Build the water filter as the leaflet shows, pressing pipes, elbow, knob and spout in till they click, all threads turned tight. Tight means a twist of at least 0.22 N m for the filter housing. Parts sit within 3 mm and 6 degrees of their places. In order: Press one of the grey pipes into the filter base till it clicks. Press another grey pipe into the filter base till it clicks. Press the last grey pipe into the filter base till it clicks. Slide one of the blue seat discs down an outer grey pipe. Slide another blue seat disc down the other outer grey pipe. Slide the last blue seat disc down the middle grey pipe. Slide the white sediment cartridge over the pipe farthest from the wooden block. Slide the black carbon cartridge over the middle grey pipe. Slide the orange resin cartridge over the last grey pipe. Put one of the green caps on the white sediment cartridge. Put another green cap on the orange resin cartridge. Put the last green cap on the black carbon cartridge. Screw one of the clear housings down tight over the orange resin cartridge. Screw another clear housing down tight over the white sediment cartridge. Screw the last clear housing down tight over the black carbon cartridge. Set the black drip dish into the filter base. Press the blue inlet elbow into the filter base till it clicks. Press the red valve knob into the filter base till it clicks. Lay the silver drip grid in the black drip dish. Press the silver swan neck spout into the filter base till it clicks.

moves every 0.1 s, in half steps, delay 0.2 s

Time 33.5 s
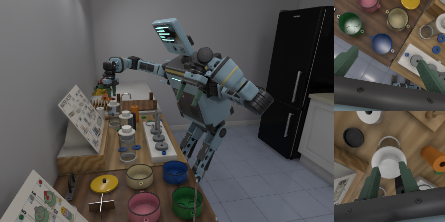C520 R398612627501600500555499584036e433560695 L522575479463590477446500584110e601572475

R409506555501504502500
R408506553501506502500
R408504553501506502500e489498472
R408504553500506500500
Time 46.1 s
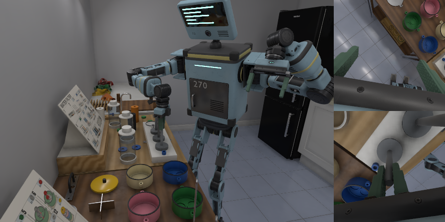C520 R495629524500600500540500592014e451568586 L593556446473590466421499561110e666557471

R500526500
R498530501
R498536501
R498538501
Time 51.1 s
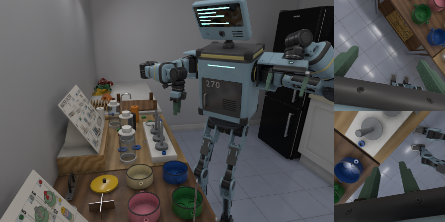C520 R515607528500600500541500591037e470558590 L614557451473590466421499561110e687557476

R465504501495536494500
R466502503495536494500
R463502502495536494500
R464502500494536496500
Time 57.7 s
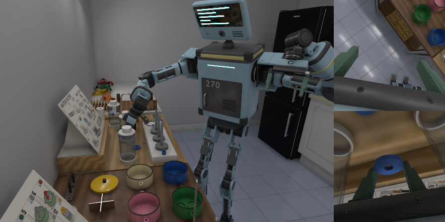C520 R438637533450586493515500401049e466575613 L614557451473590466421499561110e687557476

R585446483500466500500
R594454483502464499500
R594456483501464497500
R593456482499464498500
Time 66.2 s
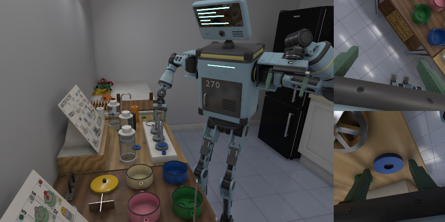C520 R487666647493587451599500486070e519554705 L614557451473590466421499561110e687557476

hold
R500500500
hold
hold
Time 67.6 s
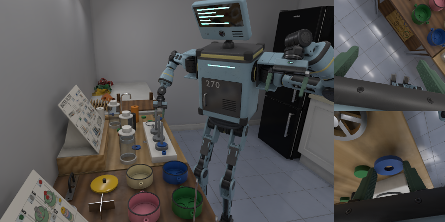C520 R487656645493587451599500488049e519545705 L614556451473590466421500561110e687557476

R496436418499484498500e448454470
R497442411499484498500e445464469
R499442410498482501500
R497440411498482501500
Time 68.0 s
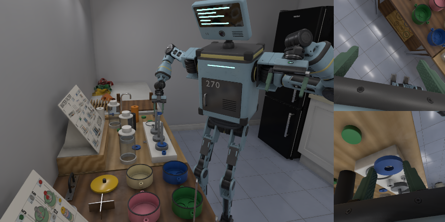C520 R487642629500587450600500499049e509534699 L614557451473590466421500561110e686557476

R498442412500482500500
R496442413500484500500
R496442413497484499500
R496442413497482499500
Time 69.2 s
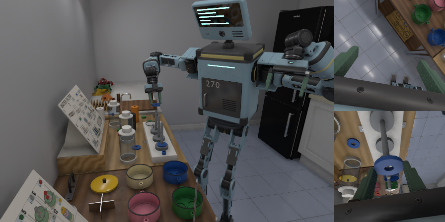C520 R485610575519586453593499537049e479550676 L614557450473590466421500561110e687557476

hold
hold
hold
R501510502503500501500
R502520504504500500500
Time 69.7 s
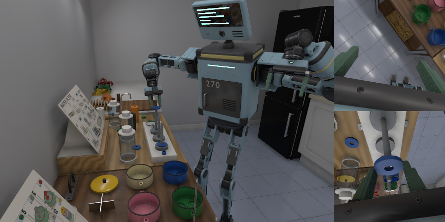C520 R485613574519586453593500537049e478551675 L614557451473590466421499561110e687557476

R502524504
R501524502
R501536502501500502500
R500552500
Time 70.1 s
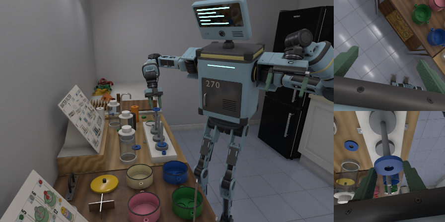C520 R485617575519587455593499537049e477552674 L614557451473590466421499561110e687557476

R500566500
R500576500
R500578500
R501578502
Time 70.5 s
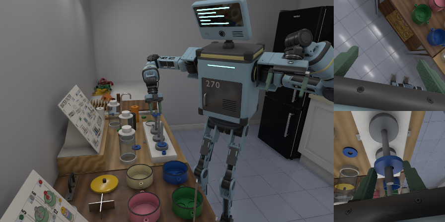C520 R485628575518587455593500537049e476555672 L614557451473590466421499561110e687557476

R501574502
R501566502
R501548502
R501528502
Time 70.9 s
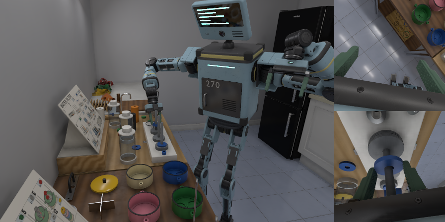C520 R485646575518587455593500537049e473562667 L614557451473590466421499561110e687557476

R501514502502498499500
hold
hold
hold
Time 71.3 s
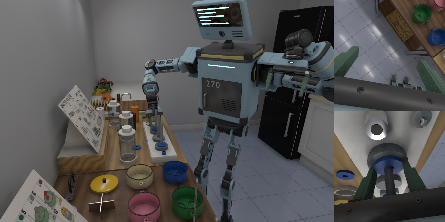C520 R485651575518587455593500537049e473564666 L614556451473590466421499561110e687557476

R500500500500500500500
hold
hold
hold
R500500500500500500521
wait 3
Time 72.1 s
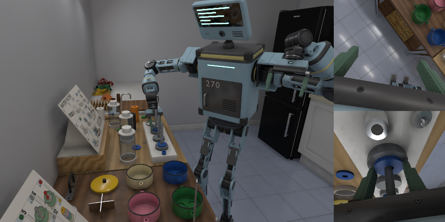C520 R485651575518587455593500537061e473564666 L614557451473590466421499561110e687557476

R500492500
R500474500502500499500
R500450500
R500428500
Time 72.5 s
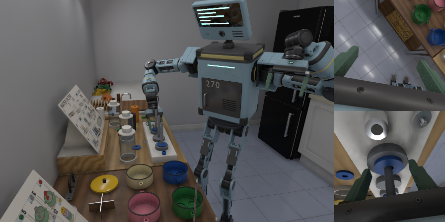C520 R485650575518587455593500537070e473563666 L614557451473590466421499561110e687557476

R500412500
R500406500
R500406500
R500404500
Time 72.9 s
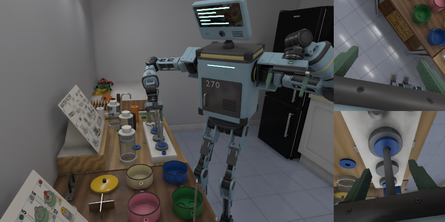C520 R485636575518588455593500537070e474558670 L614556451473590466421499561110e687557476

R499406498
R500410500
R500420500
R500438500
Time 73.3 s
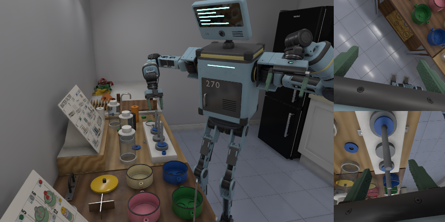C520 R485613575518588455593500538070e478550675 L614557451473590466421499561110e687557476

R500460500
R500482500
R499494498
hold
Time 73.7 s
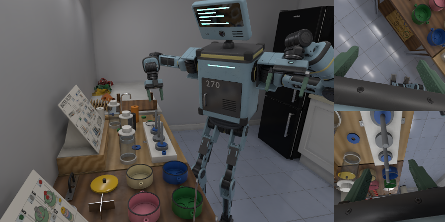C520 R485602575518588456593500538070e478549676 L614557451473590466421499561110e687557476

hold
B502499500
B509493500
B519484500
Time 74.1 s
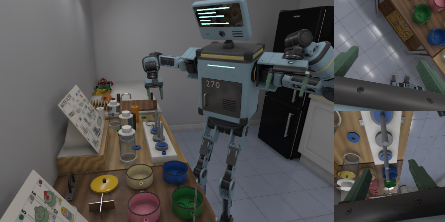C520 R485601575518588456593500538070e478549676 L614557451473590466421499561110e686557476

R493504499499502498500 B527477500
B530474500
B527477500
B520484500
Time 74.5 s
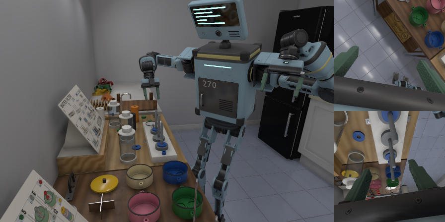C520 R477601573518588455593500537070e470549674 L606556449473590466421499561110e678557474

hold
hold
hold
hold
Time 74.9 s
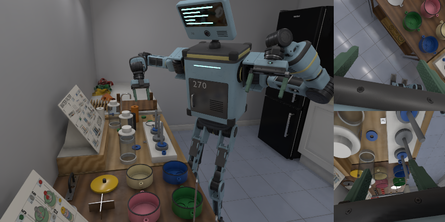C520 R465602570519587455593499537070e459549672 L593557446473590466421500561110e667557472

hold
hold
hold
hold
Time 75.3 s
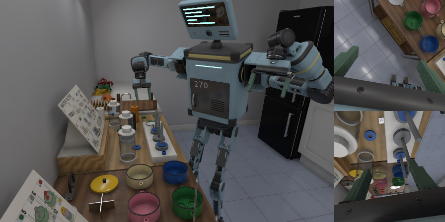C520 R466601571518587455593500537070e459549672 L594556446473590466421499561110e667557472

hold
hold
R488504493500508500500
R474506484500518500500
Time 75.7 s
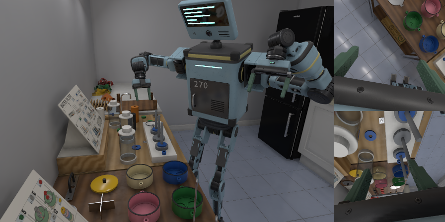C520 R466601571518587455593500537070e459549672 L594557446473590466421499561110e667557472

R459508475500526500500
R450510471498532501500
R449512467498536501500
R450512466498538501500
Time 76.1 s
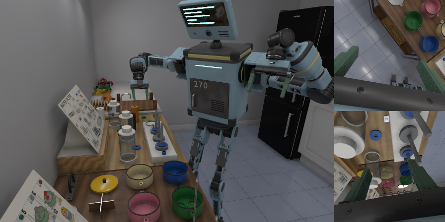C520 R459603567511587453597500523070e457551669 L594557446473590466421499561110e667557472

R457512465500538500500
R467512465500536500500
R480514463500536500500
R491514462498536501500
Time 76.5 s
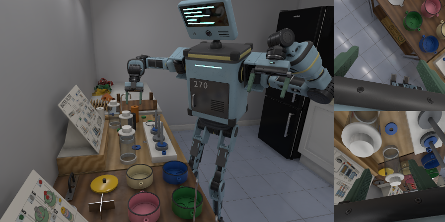C520 R450605560499587451600500498070e454555664 L594557446473590466421500561110e667557472

R503512461498536501500
R512512456500536500500
R520516455500536500500
R526526457498536501500
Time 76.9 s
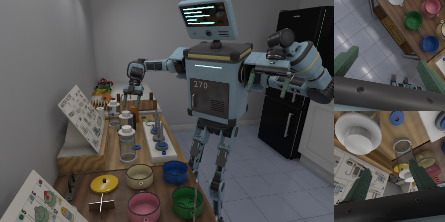C520 R448608551485587453595500469070e448563651 L594557446473590466421500561110e667557472

R527548458498534501500e490544429
R525570464500530500500e496550433
R518590473500522500500e505552451
R513602485500514500500
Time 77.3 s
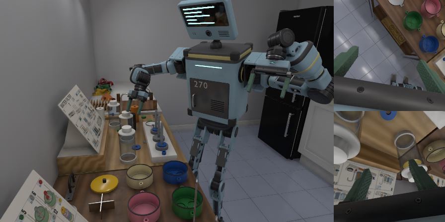C520 R453614543474587457585500448070e446570640 L594557446473590466421500561110e667557472

R504602494
R502606499
R500602500
R500598500
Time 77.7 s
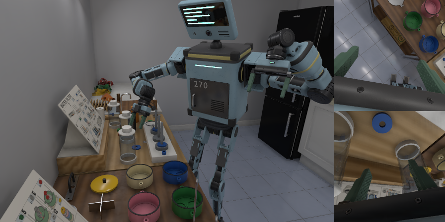C520 R455638539469587461579500438070e449583632 L594557446473590466421499561110e667557472

R501578502e512528492
R501556502e508516494
R500528500
hold
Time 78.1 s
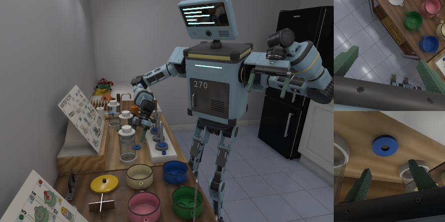C520 R456656539469587461579500438070e451589632 L594557446473590466421499561110e667557472

hold
hold
R500512500
R498528501
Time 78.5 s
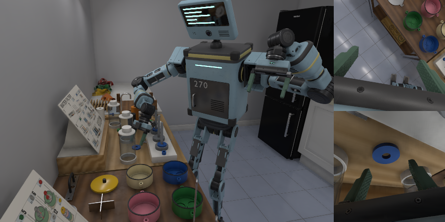C520 R456659539469587461579500438070e452590631 L594557446473590466421499561110e667557472

R498534501
R498528501
R500516500
hold
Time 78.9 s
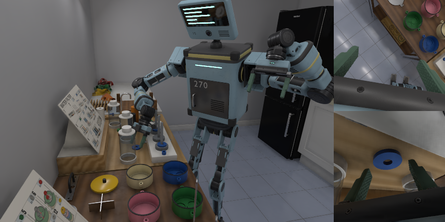C520 R455665539469587461579500438070e454593631 L594557446473590466421499561110e667557472

hold
R500498500500500500472
hold
hold
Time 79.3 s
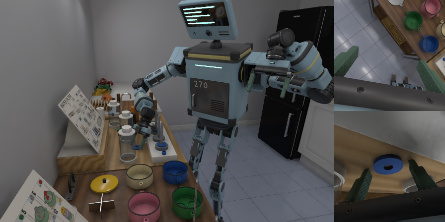C520 R455666539469587461579500438070e454593630 L594557446473590466421499561110e667557472

hold
hold
hold
R500476500
R502448499
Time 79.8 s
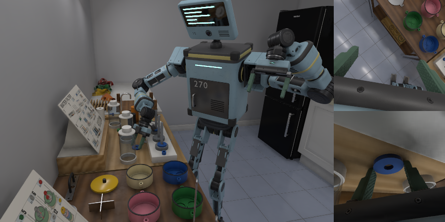C520 R455666539469587461579500438053e454593630 L594557446473590466421499561110e667557472

R505420496500494500500
R512406492500486500500
R519404489500476500500e478454504
R528420484500470500500e481458498
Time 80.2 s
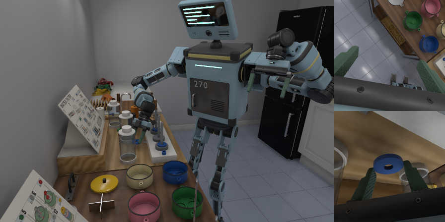C520 R456653538470586459581500441053e452589632 L594557446473590466421499561110e667557472

R532438480500464500500
R532454480500464500500
R532462480500462500500
R532464480500462500500
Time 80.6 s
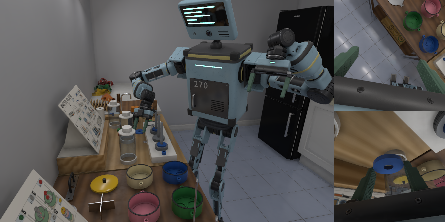C520 R462637535480586454592500462053e448581632 L594556446473590466421499561110e667557472

R532464483500462500500
R532464484500464500500
R531464490500464500500
R530464494500462500500
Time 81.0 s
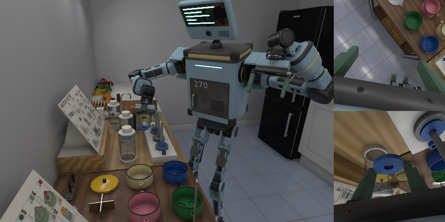C520 R470628530496586450600500492053e446576630 L594557446473590466421499561110e667557472

R528464498500462500500
R529464500500464500500
R527464505502464499500
R525464510502462499500
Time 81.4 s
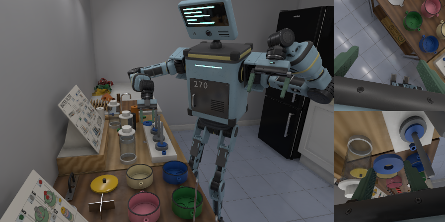C520 R476620530510586450598501520053e445573629 L594557446473590466421499561110e667557472

R525464515500462500500
R524464517500464500500
R521464521500464500500
R520464524500462500500e496478506
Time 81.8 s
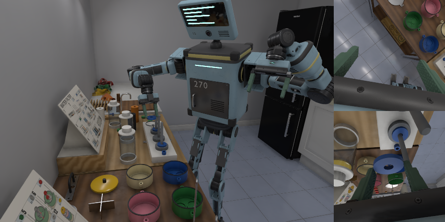C520 R481613532521586455590500543053e444570629 L594557446473590466421499561110e667557472

R520466528500462500500
R519466531502464499500
R518464533502464499500
R517466534500464500500
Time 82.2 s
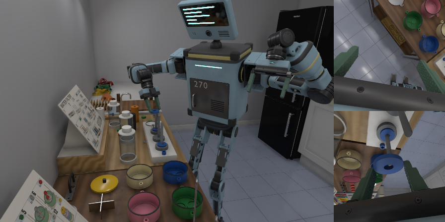C520 R486605538533586462575501567053e444566631 L594557446473590466421499561110e667557472

R517474534500462500500
R517490532500464500500
R515530526500470500500
R510566522502476499500
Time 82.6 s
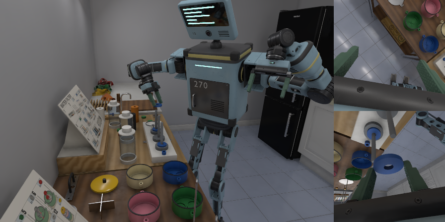C520 R490599546543586474551501586053e444563633 L594557446473590466421499561110e667557472

R504570513502486499500
R503556505500494500500
R501532502
hold
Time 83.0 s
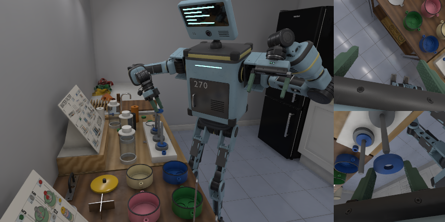C520 R491611549547586480540500592053e444567634 L594557446473590466421499561110e667557472

hold
hold
R499510498
R496522497501500502500
R499524498
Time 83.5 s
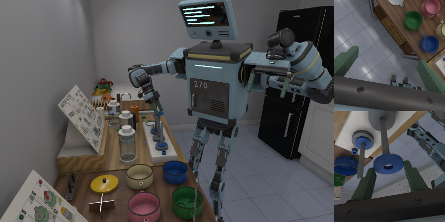C520 R491613549546586480540500592053e445569634 L594557446473590466421499561110e667557472

R500524500
R500536500e502506499
R500552500
R500566500
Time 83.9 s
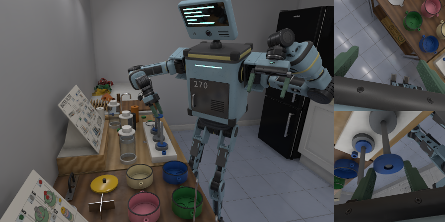C520 R491618549546587480540500592053e445571634 L594557446473590466421499561110e667557472

R500576500
R500580500
R501580502
R501574502500500500500
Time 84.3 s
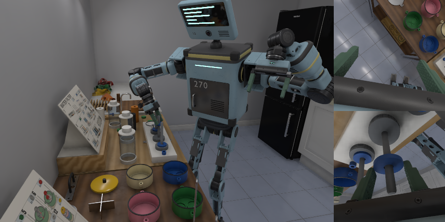C520 R491634549546587480540500592053e447577633 L594557446473590466421499561110e667557472

R498564501
R500548500
R500530500
R500512500
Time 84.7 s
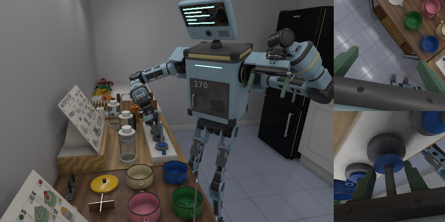C520 R491649549546586480540500592053e449583632 L594557446473590466421499561110e667557472

hold
hold
hold
R500500500
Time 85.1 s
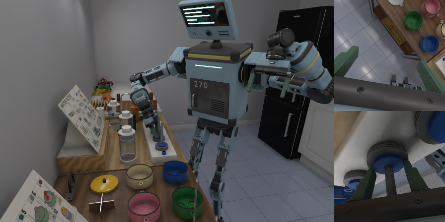C520 R491651549546586480540500592053e449583632 L594557446473590466421499561110e667557472

hold
hold
hold
R500500500500500500517
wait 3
R500498500
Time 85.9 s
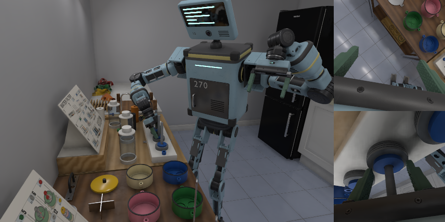C520 R491651549546586480540500592068e449583632 L594557446473590466421499561110e667557472

R500482500
R500458500
R500428500
R500406500
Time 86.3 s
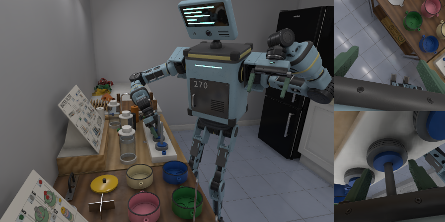C520 R491647549546586480540500592070e448581632 L594557446473590466421499561110e667557472

R500394500
R500392500
R502392499
R498394501502500499509
